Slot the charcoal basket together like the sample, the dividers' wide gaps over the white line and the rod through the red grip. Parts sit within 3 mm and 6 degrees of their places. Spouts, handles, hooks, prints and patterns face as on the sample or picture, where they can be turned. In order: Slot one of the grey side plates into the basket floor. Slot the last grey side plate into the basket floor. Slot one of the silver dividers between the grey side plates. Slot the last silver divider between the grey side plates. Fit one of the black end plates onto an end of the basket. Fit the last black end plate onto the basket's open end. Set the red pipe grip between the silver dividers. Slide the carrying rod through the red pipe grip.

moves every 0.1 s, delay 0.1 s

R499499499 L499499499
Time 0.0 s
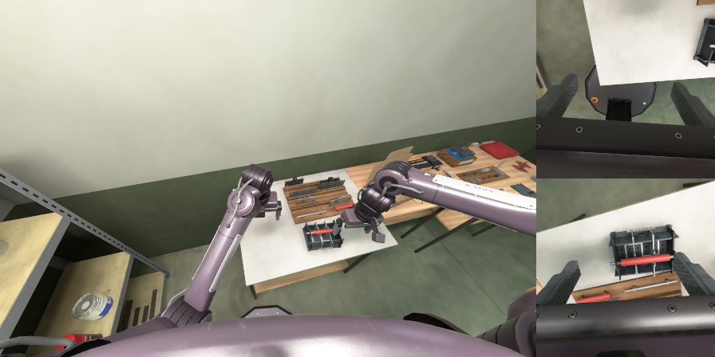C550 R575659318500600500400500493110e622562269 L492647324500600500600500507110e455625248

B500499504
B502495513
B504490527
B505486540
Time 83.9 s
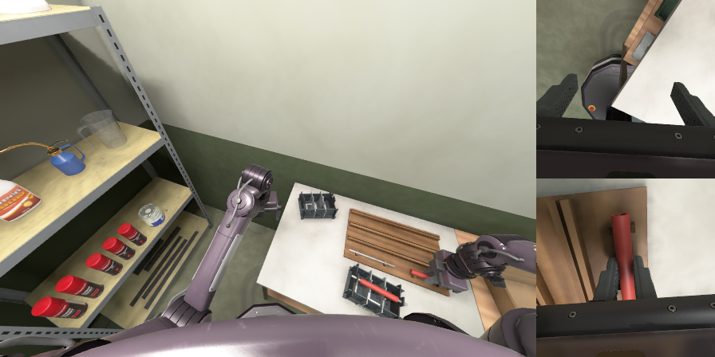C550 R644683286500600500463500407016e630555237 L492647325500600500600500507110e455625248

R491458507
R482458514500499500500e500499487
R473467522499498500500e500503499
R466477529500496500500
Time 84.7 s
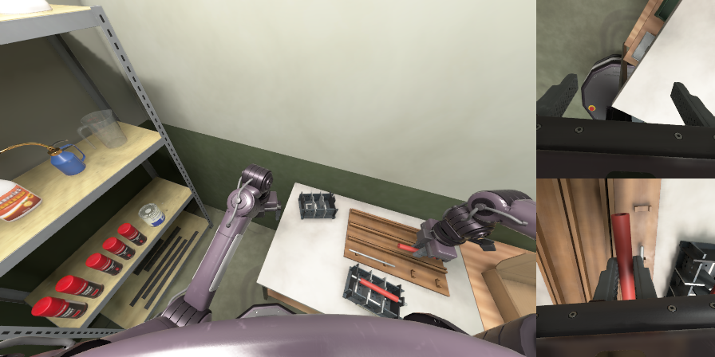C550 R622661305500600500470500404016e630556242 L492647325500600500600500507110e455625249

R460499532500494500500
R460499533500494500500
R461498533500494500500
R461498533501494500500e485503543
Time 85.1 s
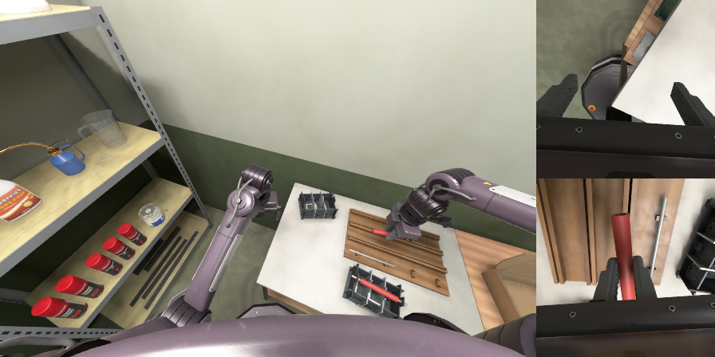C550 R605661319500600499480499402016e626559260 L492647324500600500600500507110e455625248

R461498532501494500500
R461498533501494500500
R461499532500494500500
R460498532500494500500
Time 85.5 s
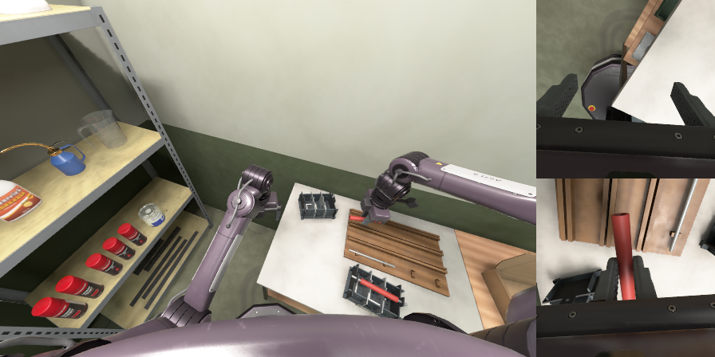C550 R588661334500600500489500401016e618561277 L492647324500600500600500507110e455625248

R460498532500494500500
R461499532500495500500
R462502532501495500500
R462504532501495500500
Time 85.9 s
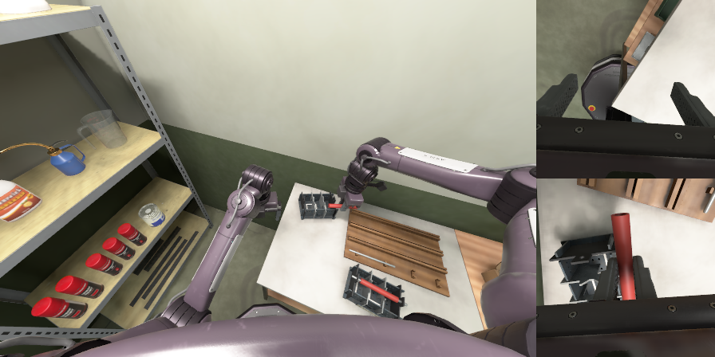C551 R571661349500600499497499400016e603563292 L492647324500600500600500507110e455625248

R466509528501496500500
R472513523
R483513513
R493510504500500500500
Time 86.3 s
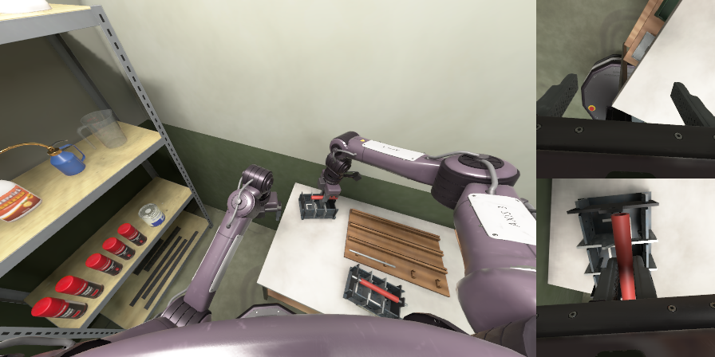C551 R558667360500600500502500400016e589567301 L493647324500600500600500507110e455625248

R499505499
R500500499
hold
hold
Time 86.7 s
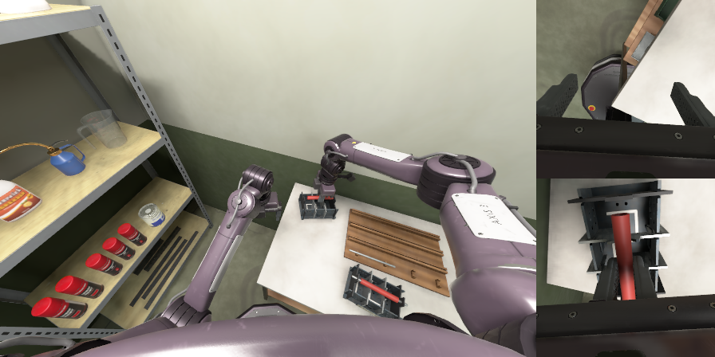C551 R557669361500600500502500400016e588568301 L493647324500600500600500507110e455625248

R499502499
R500506499
R500508498
R500508498501500499500
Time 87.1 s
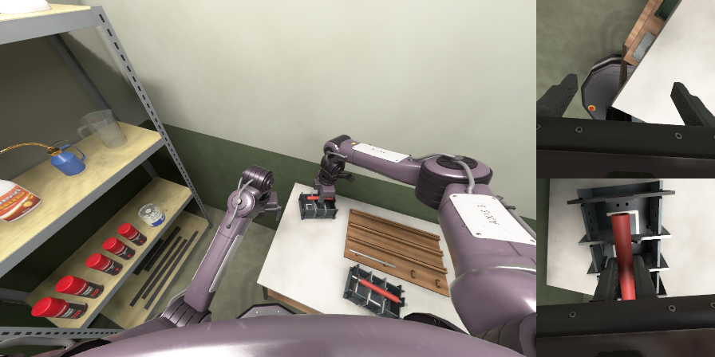C551 R557671361500600500502500400016e587570301 L493647324500600500600500507110e455625248

R500506499
R499504499
hold
hold
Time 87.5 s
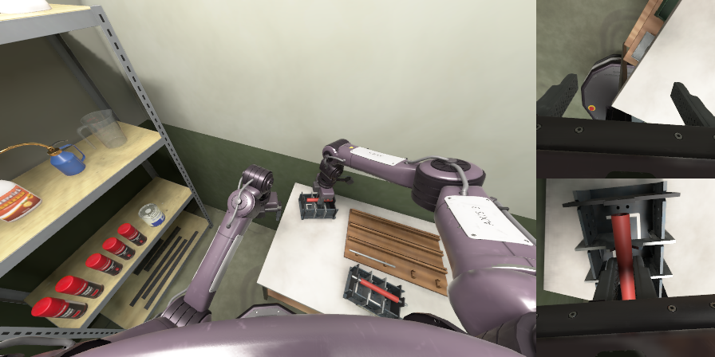C551 R557674361501600500502500400017e586571301 L493647324500600500600500507110e455625248

hold
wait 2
R500499498
hold
hold
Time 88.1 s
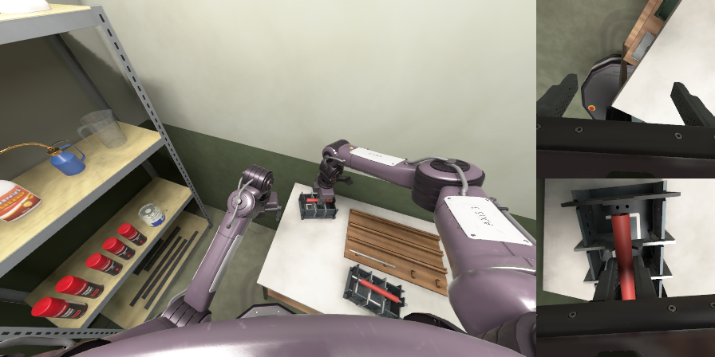C551 R557674361501600501502501400016e586571301 L493647324500600500600500507110e455625248

R500499498500500500518
hold
hold
hold
hold
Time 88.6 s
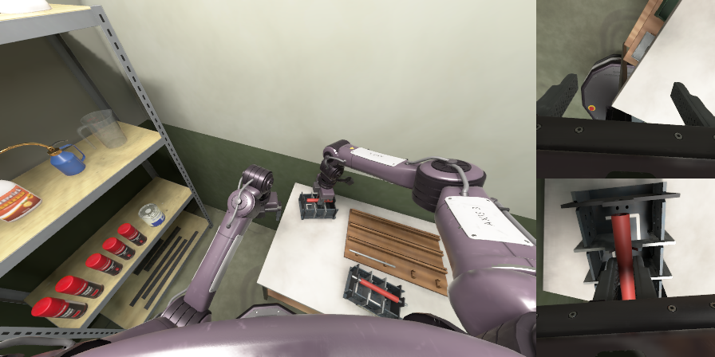C551 R557674361500600501502501400016e587571301 L493647324500600500600500507110e455625248

hold
hold
hold
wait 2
R499493499e497495503
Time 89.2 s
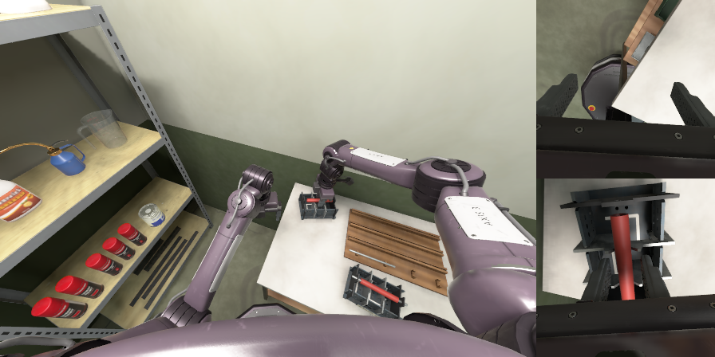C551 R558674361500600500502500400034e587571301 L493647324500600500600500507110e455625248

R499487499
R499479499500500500500
R499475498
R500478499
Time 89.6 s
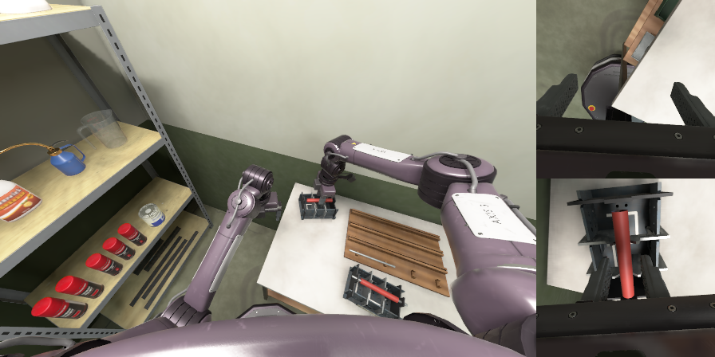C551 R557668361500600500502500400034e588568301 L493647324500600500600500507110e455625248

R500485498
R499492499
hold
hold
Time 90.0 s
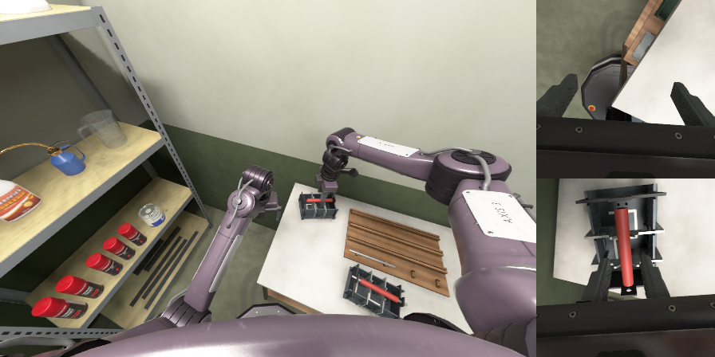C551 R557663361500600500502500400034e590565301 L493648324500600500600500507110e455625248

hold
B499500501
B495503511
B486508528
B478512543
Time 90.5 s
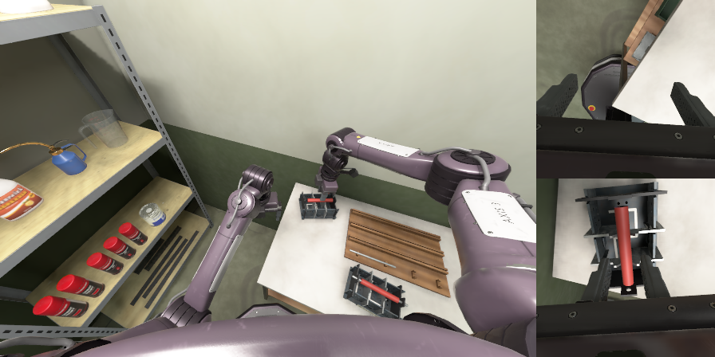C551 R557663361500600500502500400034e587565300 L492648324499600500600501507110e453625245

B475513550
B477512547
B483509533
B493504514
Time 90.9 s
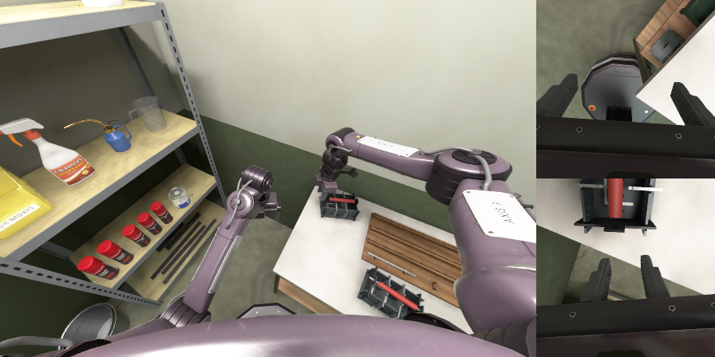C550 R558662361501600501502501400034e590565302 L493647324500600500600500508110e456625248

hold
hold
hold
hold
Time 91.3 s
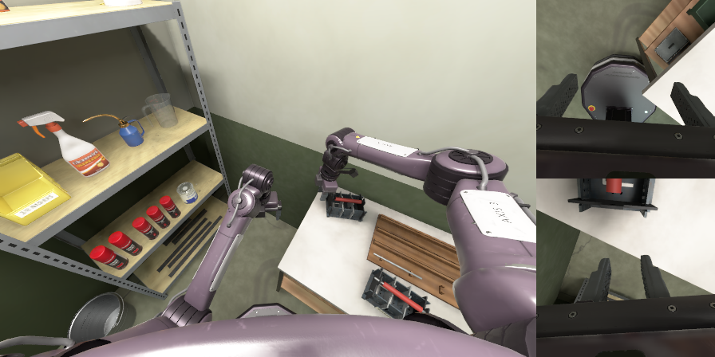C551 R557664361500600500502500400034e589565300 L492648324500600500600500507110e455625247

hold
hold
hold
hold
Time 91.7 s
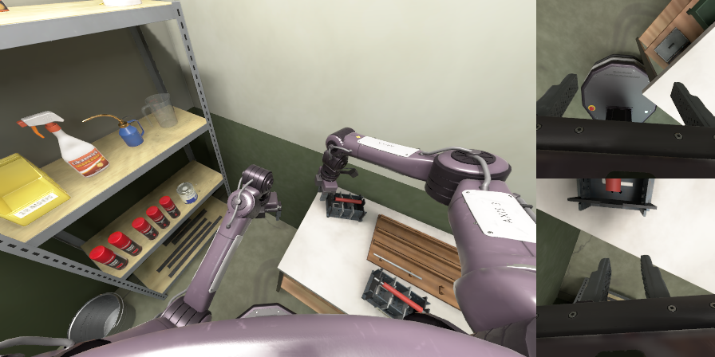C550 R558663361500600500502500400034e590565301 L493647324500600500600500507110e455625248

hold
R503499493500500500493
R509499487500501500500
R518501478500505500500
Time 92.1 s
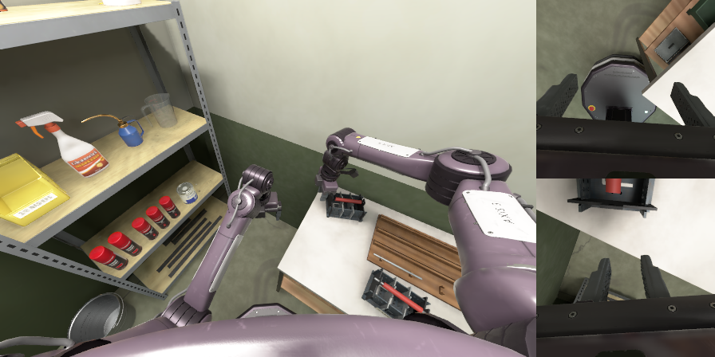C551 R559663359500600500502500400034e593565299 L493647324500600500600500507110e455625248

R524502470500508500500
R529503465500510500500
R530502464500512500500
R531503462500513500500
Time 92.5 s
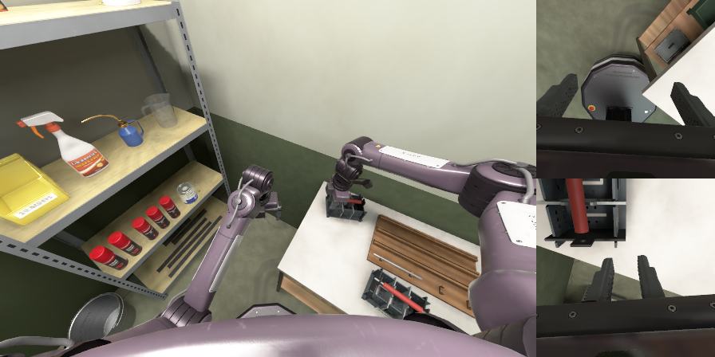C551 R570664347500600500489500401027e608565288 L493647324500600500600500507110e455625248

R531503462500513500500
R531503462500513500500
R531503463500512500500
R531504462499512500500
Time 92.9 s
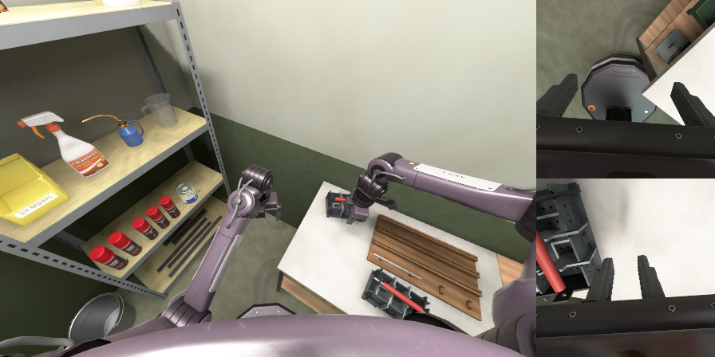C550 R584666331500600501469501405027e620564272 L492648324500600500600500507110e455625248

R531505463500513500500
R530509463500512500500
R529513465500511500500
R524519471500508500500
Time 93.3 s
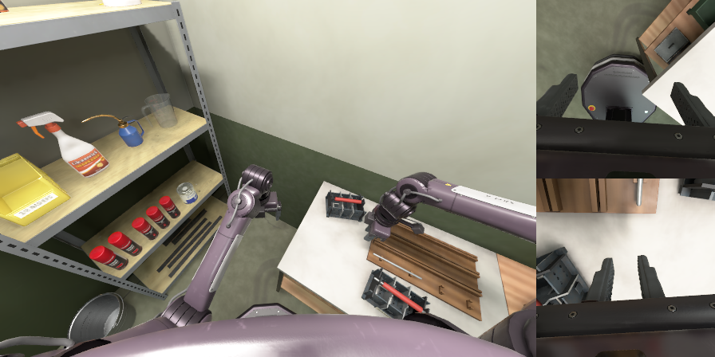C550 R598670315500600500452500412027e627561257 L492647324500600500600500507110e455625248

R517523479
R509519488500501500500
R503512495
hold
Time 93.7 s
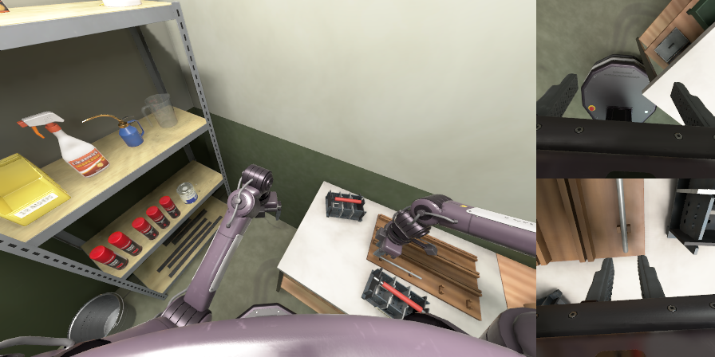C550 R605679308500600500447500415027e628562254 L492648325500600500600500507110e455625248

hold
R499499499
hold
hold
hold
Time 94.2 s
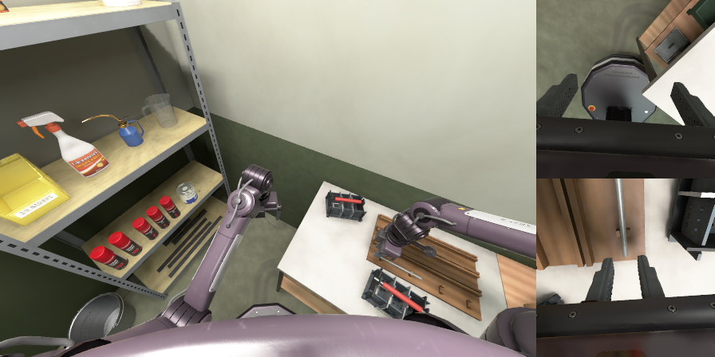C550 R605680307500600500447500415027e628562255 L492648324500600500600500507110e455625248

R498499500
R498499501
hold
hold
hold
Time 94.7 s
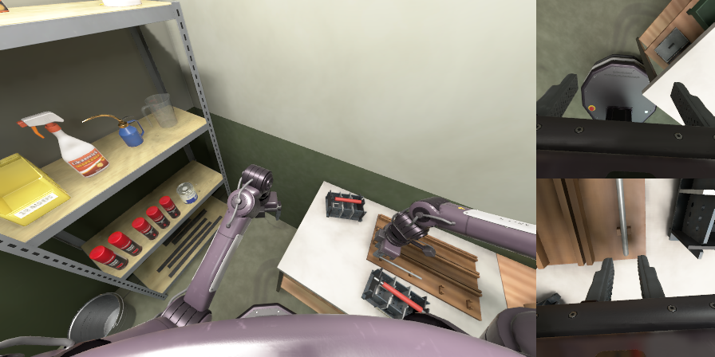C550 R605680308500600500447500415027e628562255 L492648324500600500600500507110e455625248

R499504499
R499509498
R500514498e496504512
R500515499e496505511
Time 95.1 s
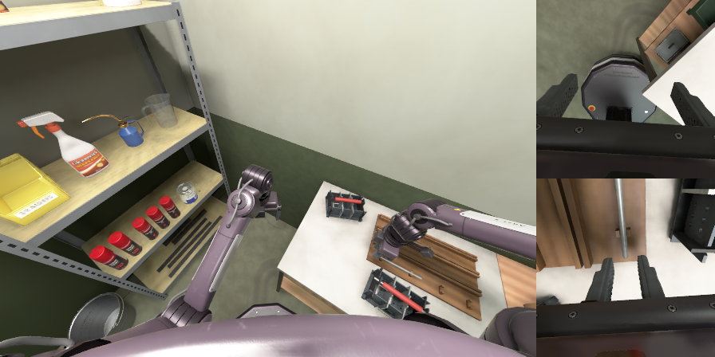C550 R605684307500600500447500415027e627563257 L492648325500600500600500507110e455625248

R499511500500500500500e496506510
R499508498
hold
R500500499
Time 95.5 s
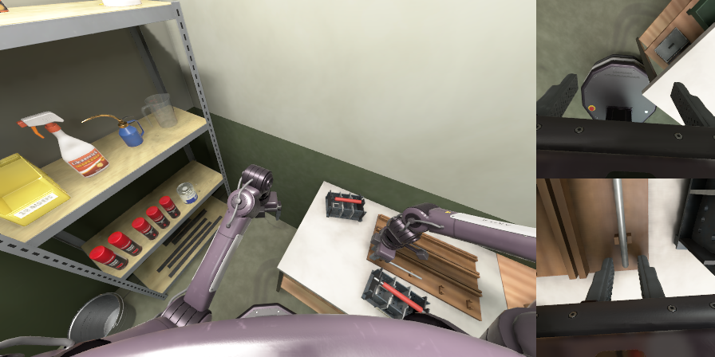C550 R605688307500600500447500415027e626565259 L492648324500600500600500507110e455625248

hold
hold
R499499499500500500473
hold
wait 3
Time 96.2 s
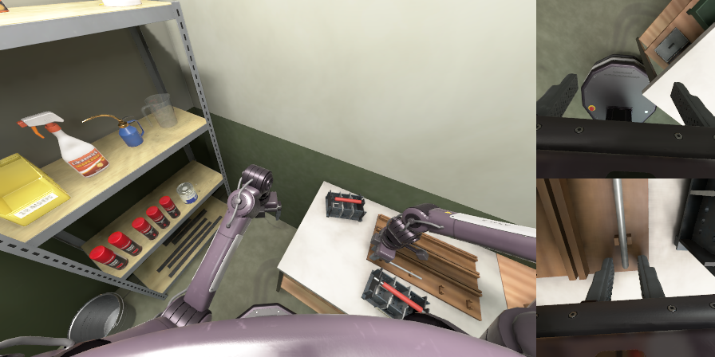C550 R605688307500600500447500415018e626565259 L492648324500600500600500507110e455625248

hold
hold
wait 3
R499493499
R499485499
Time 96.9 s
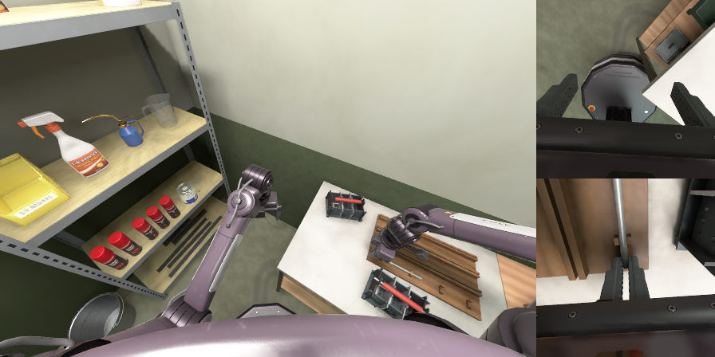C550 R605688307500600500447500415006e626564259 L492648324500600500600500507110e455625248

R500473499
R499463500
R498455501
R495451503
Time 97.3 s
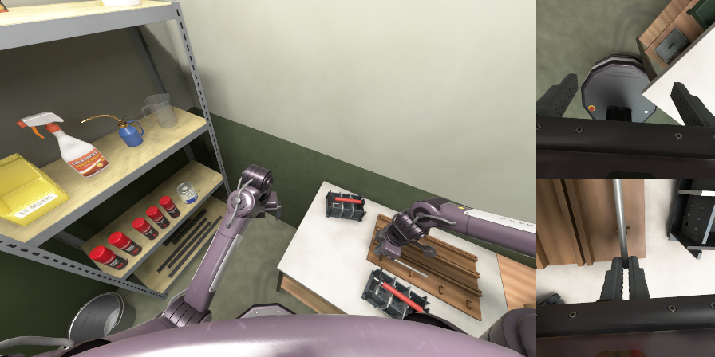C550 R604675308500600500447500415006e628559252 L492647324500600500600500507110e455625248

R485455510
R475463519499499500500
R468474527499496500500
R463483531500494499500
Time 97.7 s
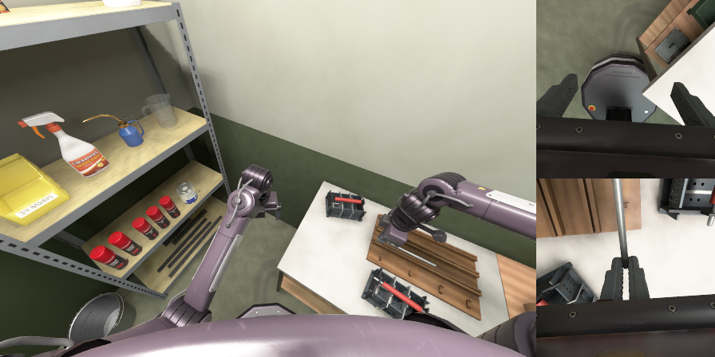C550 R597657314500600500448500414006e627558257 L492648325500600500600500507110e455625249

R461491532500494499500
R460495532500493500500e480505544
R460498531500493500500e477503543
R460499532501493500500e474503541
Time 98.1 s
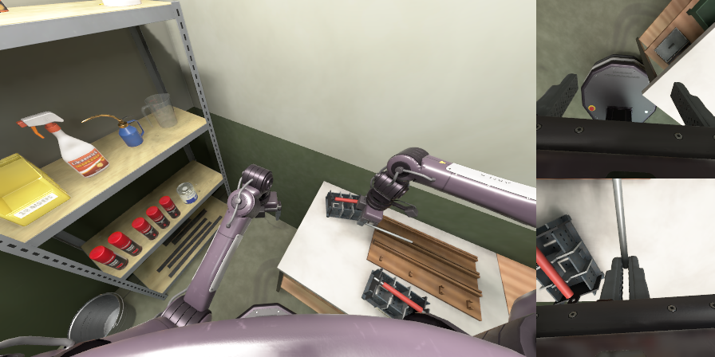C550 R580654328500600499457499410006e619561275 L492648324500600500600500507110e455625248

R460499532501493500500
R460498532500494500500
R460499532500494500500e462497539
R461499532500493499500e459494536
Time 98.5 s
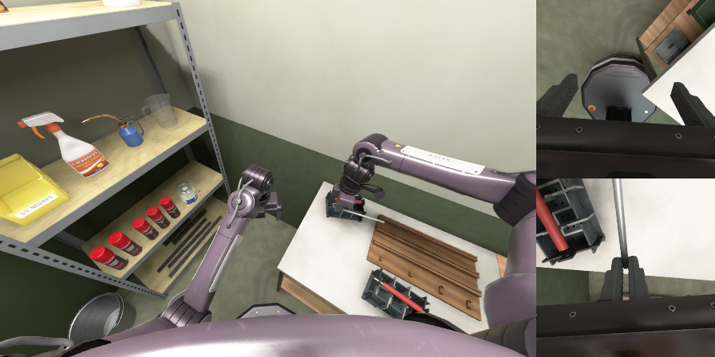C550 R563654343499600499466499406006e605561291 L492648324500600500600500507110e455625248

R461498532501493499500e457494532
R461499532501494500500e453494530
R461503532501493500500e449498526
R462508531500493500500
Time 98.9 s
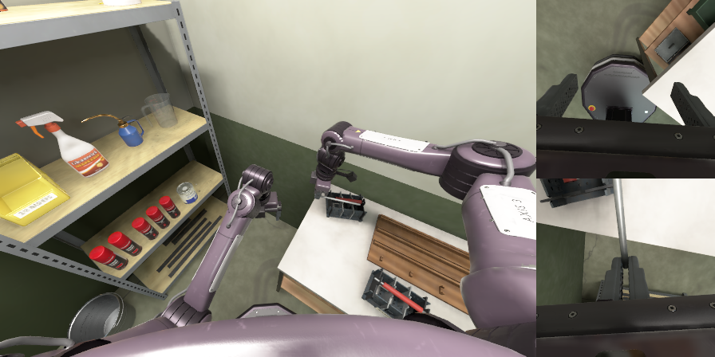C551 R546654357500600500476500403006e585559304 L493647324500600500600500507110e455625248

R464517528500495499500
R469526524501496499500
R479532516
R489534508
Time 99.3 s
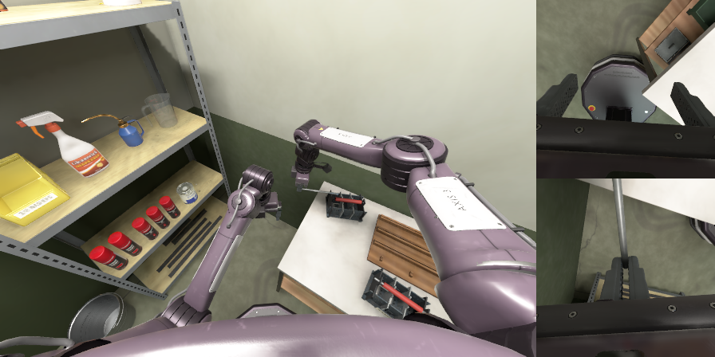C551 R531663369500600499484499401006e561567309 L493648324500600500600500507110e456625248

R497526502
R500515499
R501506498
hold
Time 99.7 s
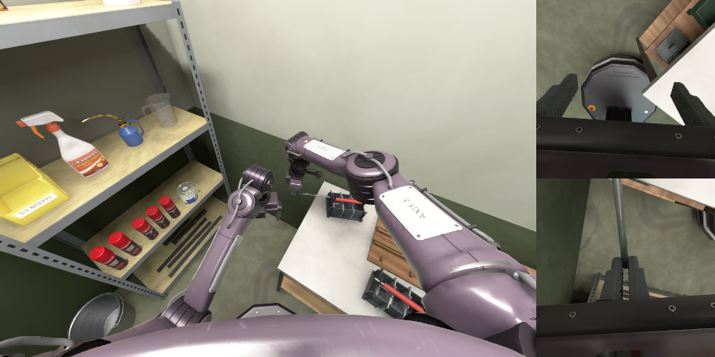C551 R529674371500600500484500401006e552573307 L493648324500600500600500507110e455625248

hold
hold
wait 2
R502498495
hold
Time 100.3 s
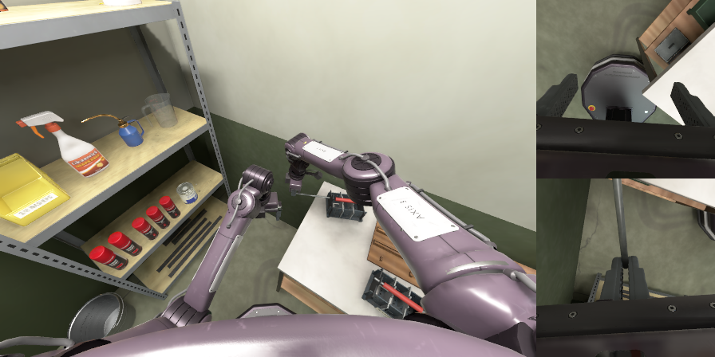C551 R529674371500600500484500401006e554573307 L493648324500600500600500507110e455625248

R501498496
hold
hold
R504498496
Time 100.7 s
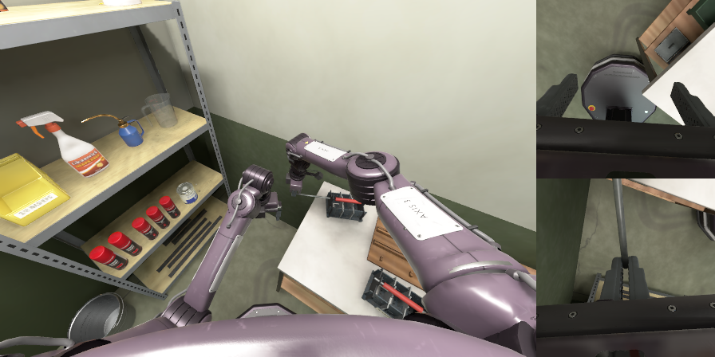C551 R530674371500600500484500401006e554573308 L493648324500600500600500507110e455625248

R508498495
R510498495
R510499495
R510499496
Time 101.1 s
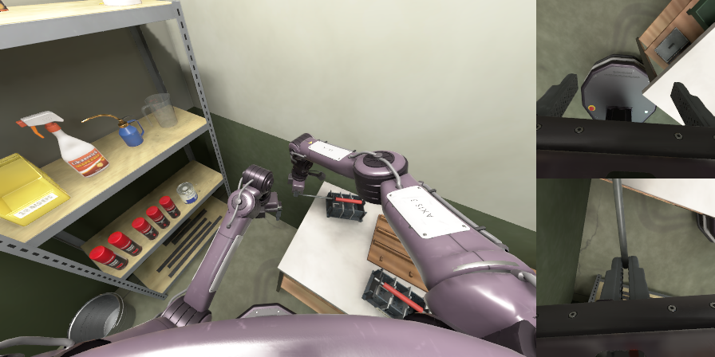C551 R532674370500600500484500401006e559572308 L493648324500600500600500507110e455625248

R510499496
R508498496
R507498497
R504499497
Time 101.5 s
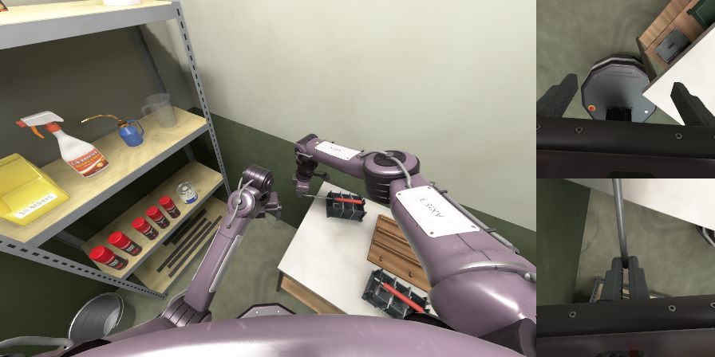C551 R537674369500600500484500401006e563571308 L493648324500600500600500507110e455625248

hold
hold
hold
hold
hold
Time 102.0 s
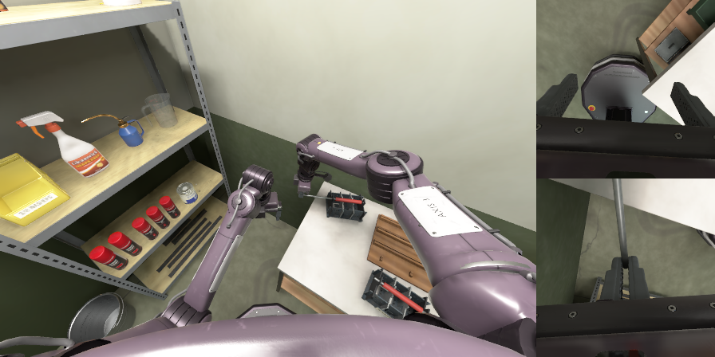C551 R538674369501600500484500401006e564571307 L493648324500600500600500507110e455625248

R499498499
hold
hold
hold
R504499497
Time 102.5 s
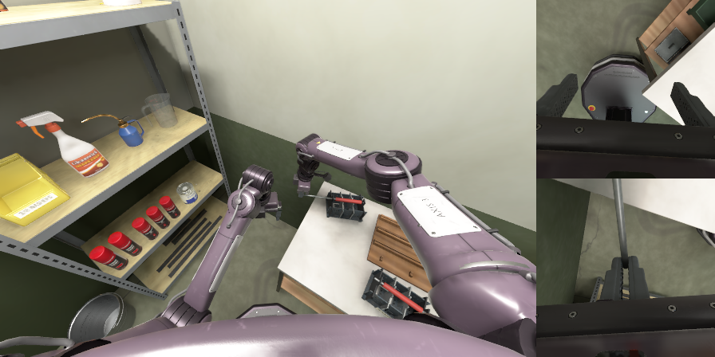C551 R538674369500600500484500401006e564571308 L493648324500600500600500507110e455625248

R509499496
R515498495
R520498495
R523498494
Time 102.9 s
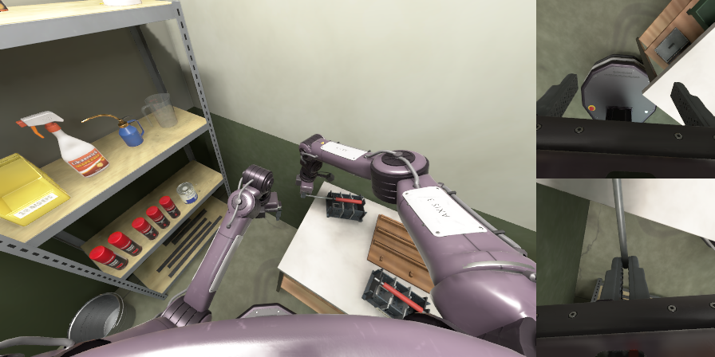C551 R543674368500600500484500401006e570571307 L493648324500600500600500507110e455625248

R524498494
R525499494
R525498494499500500500
R524498494
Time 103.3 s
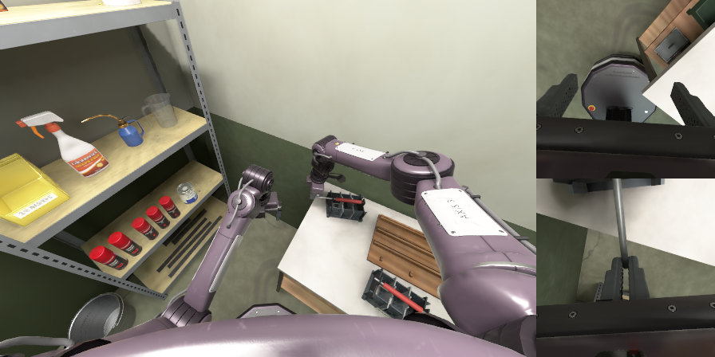C551 R554674367500600500484500401006e579570305 L493648324500600500600500507110e455625248

R524499494e511496497
R521499495
R518498495
R514498496
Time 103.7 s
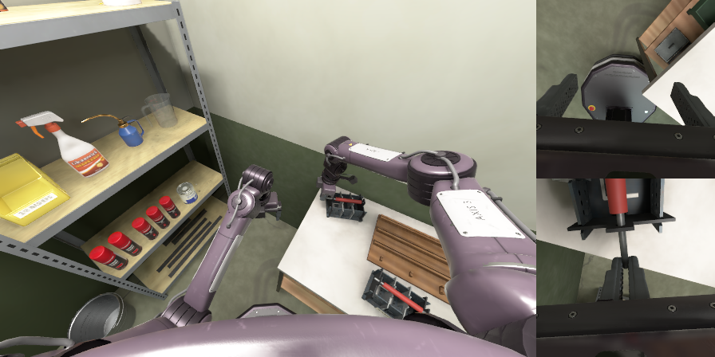C551 R563674365500600499484499401006e585568303 L493647324500600500600500507110e455625248

R512499496
R509499497
R507498497
R504498498
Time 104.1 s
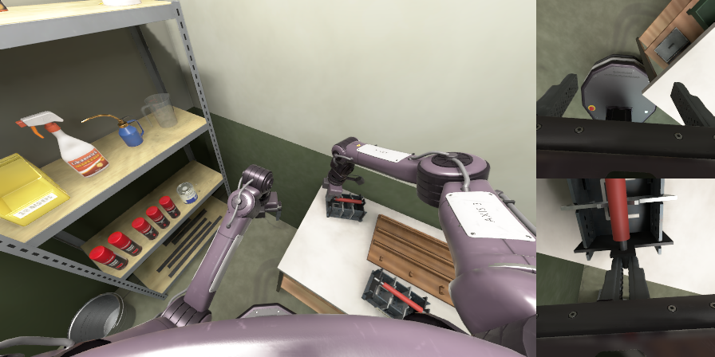C551 R569674364500600499484499401006e587568302 L493647324500600500600500507110e455625248

hold
hold
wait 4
R498499499
hold
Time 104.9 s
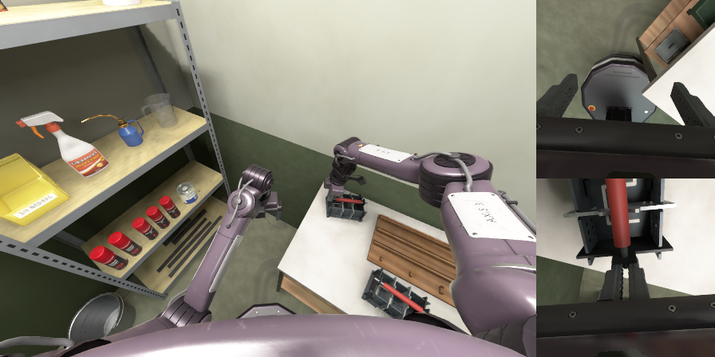C551 R569674364500600499484499401006e587568302 L493647324500600500600500507110e455625248

R499498498
hold
R500499499501500500517
R499499499
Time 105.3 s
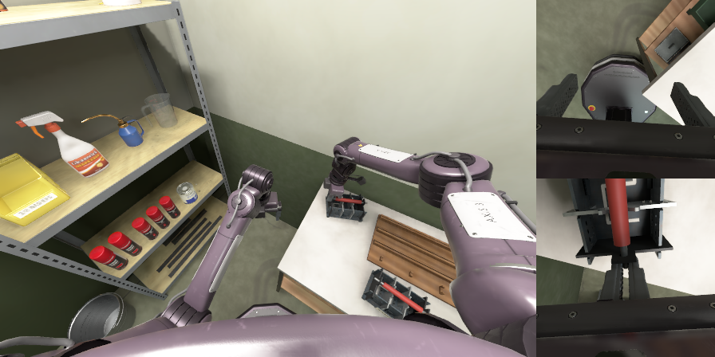C551 R569674364500600499484499401006e588568302 L493647324500600500600500507110e455625248

hold
hold
hold
hold
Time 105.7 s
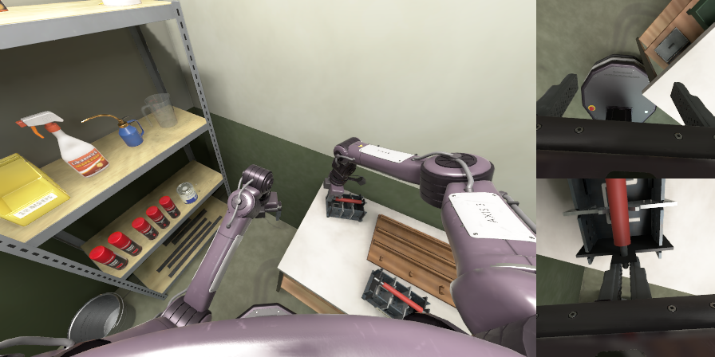C551 R569674364500600500484500401023e588568301 L493647324500600500600500507110e455625248

hold
hold
R498492499500500500532
R495483500
R489473506
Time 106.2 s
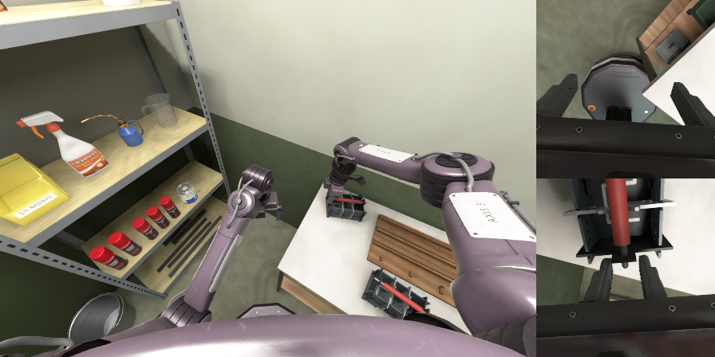C551 R569672364500600500484500401045e588566301 L493647324500600500600500507110e455625248

R484468512
R480473521
R480482527
R485490522
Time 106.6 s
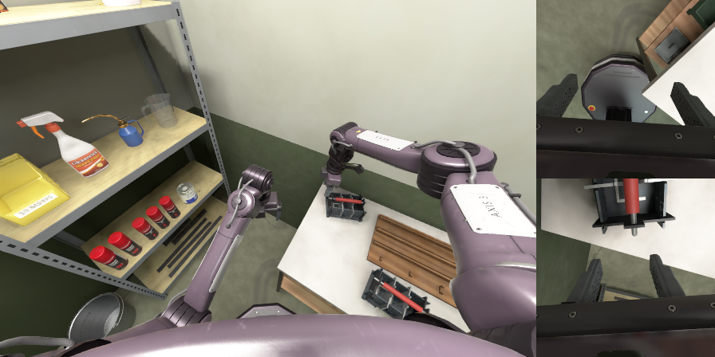C550 R562660372500600500484500401055e577563307 L492647324500600500600500507110e455625248

R491495512
R497498504
hold
hold
